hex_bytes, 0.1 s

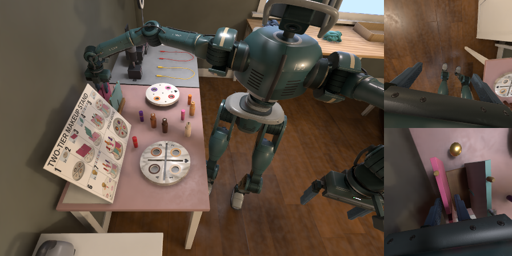R -418 721 889, 0 100 3, 100 0 -3, 29. L 399 512 211, 0 100 0, -96 0 30, 110. Base. Camera 836, 6 74 67, 100 -8 0

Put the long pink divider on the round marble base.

802805891800800800BD9800800800800800800000800800800
